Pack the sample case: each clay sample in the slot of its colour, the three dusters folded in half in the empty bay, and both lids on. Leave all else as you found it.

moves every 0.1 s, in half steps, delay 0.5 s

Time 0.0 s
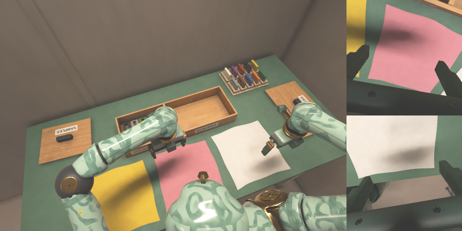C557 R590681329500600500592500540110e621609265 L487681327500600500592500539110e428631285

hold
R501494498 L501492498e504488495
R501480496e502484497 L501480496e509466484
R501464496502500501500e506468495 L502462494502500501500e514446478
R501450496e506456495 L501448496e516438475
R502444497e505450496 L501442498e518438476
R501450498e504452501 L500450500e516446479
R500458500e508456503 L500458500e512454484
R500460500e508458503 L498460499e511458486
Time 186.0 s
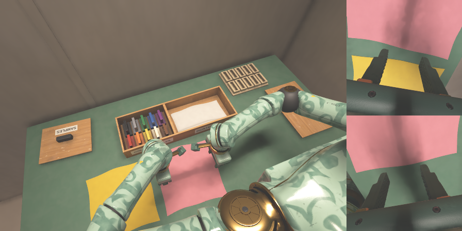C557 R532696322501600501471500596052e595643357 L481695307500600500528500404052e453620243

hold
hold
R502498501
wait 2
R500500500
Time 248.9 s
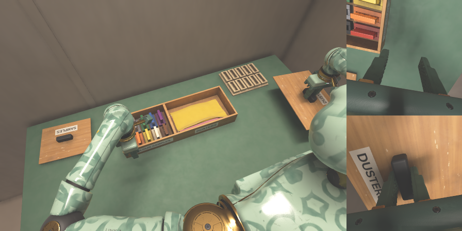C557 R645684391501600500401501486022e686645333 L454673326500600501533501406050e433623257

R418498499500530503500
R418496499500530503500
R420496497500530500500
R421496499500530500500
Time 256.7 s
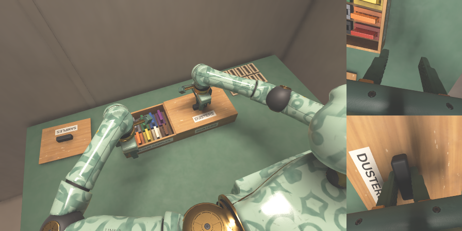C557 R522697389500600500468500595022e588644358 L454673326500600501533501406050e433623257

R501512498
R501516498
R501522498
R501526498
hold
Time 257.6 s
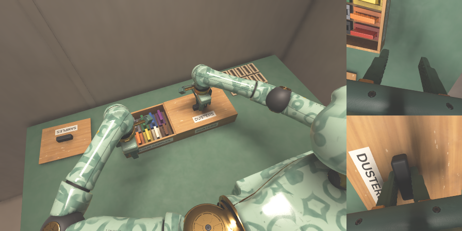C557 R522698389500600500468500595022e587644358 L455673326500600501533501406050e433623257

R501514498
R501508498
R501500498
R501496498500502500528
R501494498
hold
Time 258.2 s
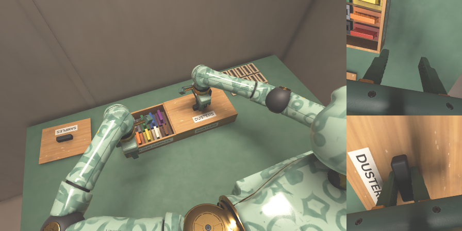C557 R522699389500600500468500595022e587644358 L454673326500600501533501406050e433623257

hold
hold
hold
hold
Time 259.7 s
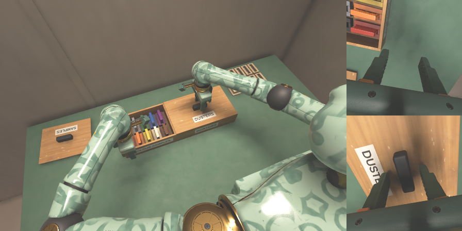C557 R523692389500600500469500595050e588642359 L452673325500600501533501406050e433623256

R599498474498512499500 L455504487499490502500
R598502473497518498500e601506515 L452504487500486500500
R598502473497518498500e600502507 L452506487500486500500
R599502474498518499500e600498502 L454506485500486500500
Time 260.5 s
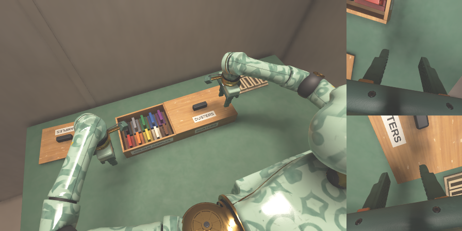C557 R550678382500600501478499598050e616639369 L433676320500600500540500408050e433622248

R599500474496520499500 L455504487499486502500
R599500474498520499500e596490462 L455504487499486502500
R598502473498518499500e593490455 L452506487500486500500
R598504473498518499500e593490445 L452506487502486501500
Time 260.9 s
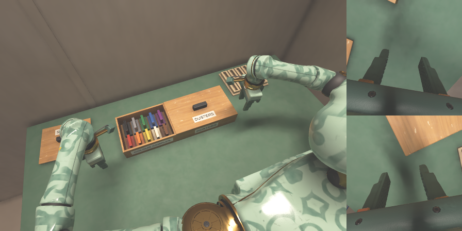C557 R570678377500600502491498600050e638639369 L423677318500600500549500413050e433621246

R595510473498518499500e591482438 L455506487500486503500
R586524474498518499500e579484437 L458504486499486502500
R574536475498516499500 L461504489500488500500
R556540479498514499500 L466504492500490500500
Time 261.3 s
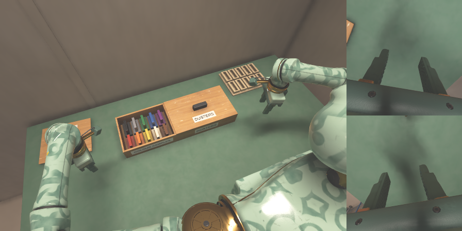C557 R591677372499600501505499600050e659636362 L413678315500600499558499418050e433622246

R540536483500512500500 L473504492499492502500
R528528489500508500500 L481502496499494502500
R518518493500504500500 L488500496502496501500
R508510496 L494500498
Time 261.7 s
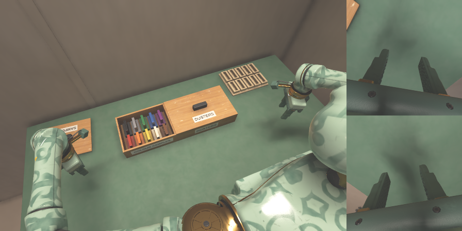C557 R609681367500600501518499598050e677633350 L404679312500600499566499425050e433622246

hold
R501500498
hold
hold
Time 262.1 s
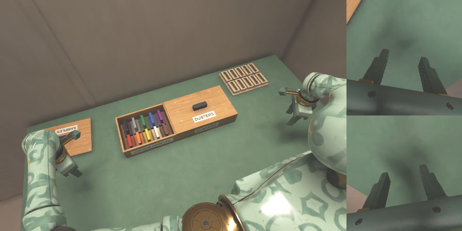C557 R617688364500600500525500597050e686631341 L399680311500600499570499428050e433623248

B499502498
B498507494
B497513489
B495519484
B493525479
B492530475
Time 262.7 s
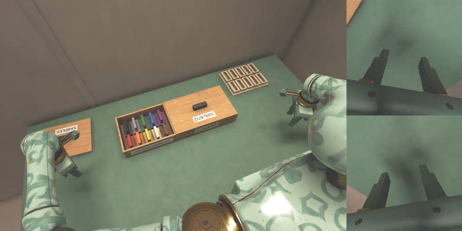C557 R618689364500600501525499597050e686631340 L398680311500600500570500429050e433623247

B491534472
B491538468
B490541465
B489544463
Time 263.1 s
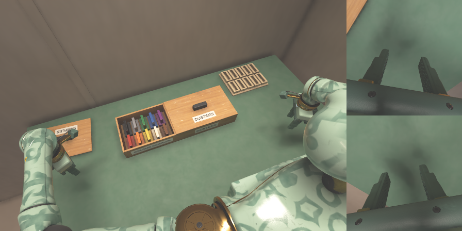C557 R617689359500600500528500596050e684631334 L396680313500600500568500427050e428623249

B488547461
B488549459
B488550458
B488550458
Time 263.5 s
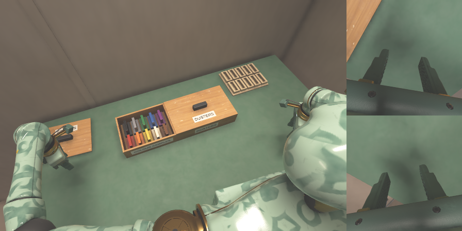C557 R613689347500600501536500593050e678631316 L389680319500600500562500421050e416623252

B488550458
L500498500 B488549459
B488547461
B489545463
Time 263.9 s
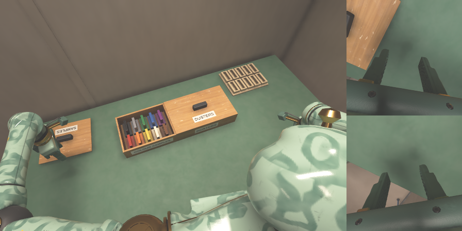C557 R605689331500600501546499589050e667631293 L380680329500600500552500415050e399623259

B489542465
B490539467
B491535471
B493530475
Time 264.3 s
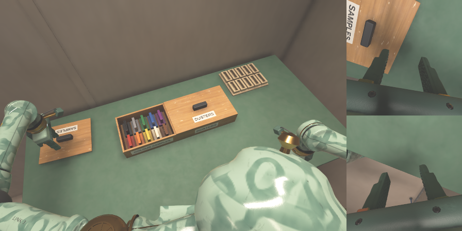C557 R596689315500600501557499582050e652631270 L371680341500600500542500409050e382623269

B494524479
B495519483
B496514488
B497509493
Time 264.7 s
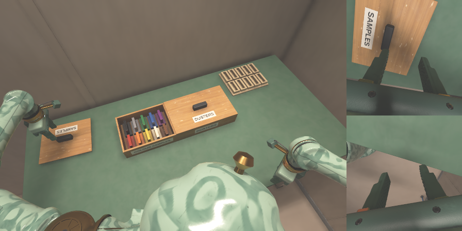C557 R586689302500600501565499576050e637631251 L365680352500600500532500405050e368623279

hold
hold
hold
hold
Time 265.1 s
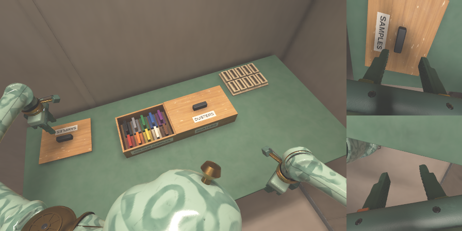C557 R579689295500600501570499571050e627631241 L362680359500600500526500403050e361623286

hold
L498510499
L498524499
L496538499
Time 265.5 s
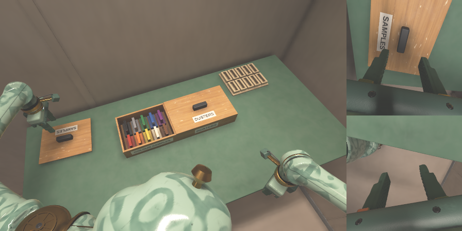C557 R578689294500600501571499571050e625631239 L361680360500600500524500403050e359623287

L494548498
L492554497
L492556497
L494558498
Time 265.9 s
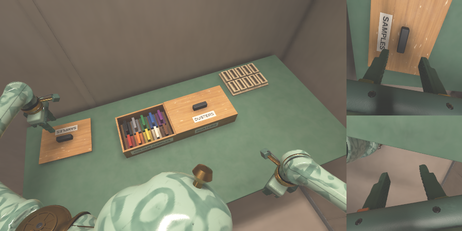C557 R578689294500600501571499571050e625631239 L361681360500600500524500403050e359623287

L496558499
L497556498
L498556499
L498548499
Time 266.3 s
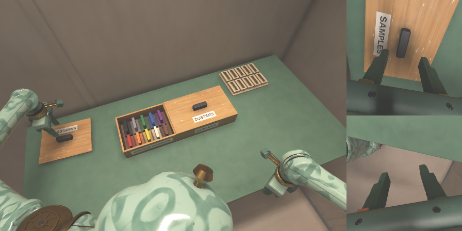C557 R578689294500600501571500571050e625631239 L360691359500600500525500403050e360625288

L500540500
L501526498
L500514500
L500506500
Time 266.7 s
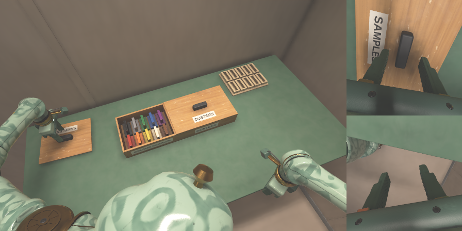C557 R578689294500600501571500571050e625631239 L359703359500600500524500403050e361630289

L501502498500498500500
hold
hold
L500500500500500500460
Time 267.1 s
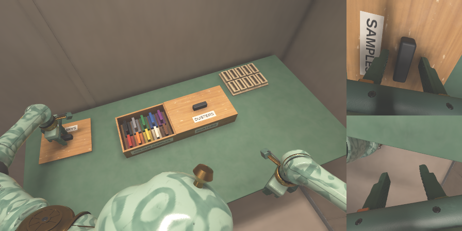C557 R578689294500600501571500571050e625631239 L359712359500600500525500403050e363633291

L500500500500500500460
L500498500500500500460
L498498499500500500490
L498498499500500500490
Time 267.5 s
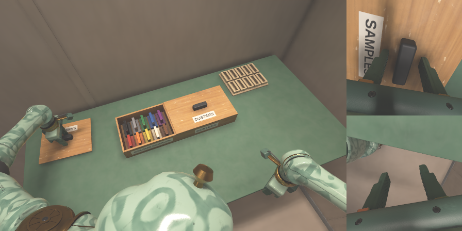C557 R578689294500600501571500571050e625631239 L359713359500600500525500403050e363634291

L500498500500500500490
hold
hold
hold
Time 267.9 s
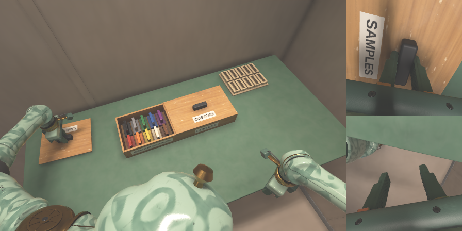C557 R578689294500600501571500571050e625631239 L359713359500600500525500403022e363634291

hold
L501492498
L501484498
L498472499
L498464499
L500454500
L503448500
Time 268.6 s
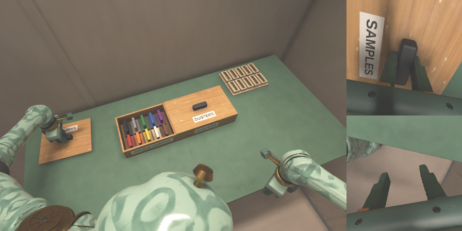C557 R578689294500600501571500571050e625631239 L359713360500600500525500403022e363634291

L507442498
L510438493
L520440487
L529444484
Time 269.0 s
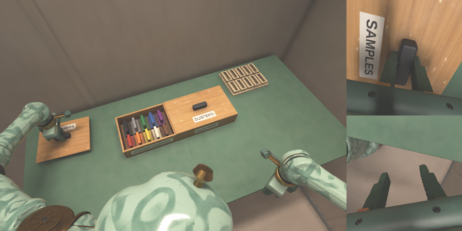C557 R578689294500600501571500571050e625631239 L359707359500600500525500403022e362632290

L537452480
L542458477
L541464475
L537470477498502499500
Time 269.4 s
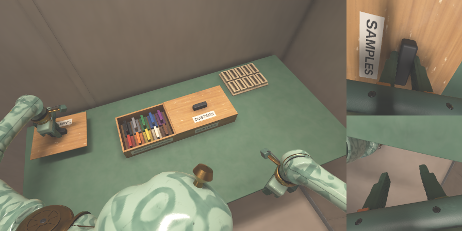C557 R578689294500600501571500571050e625631239 L361695358500600500525500403022e360627287

L536482485500516497500
L540492490500532497500
L542496491500538500500
L539496491500540500500
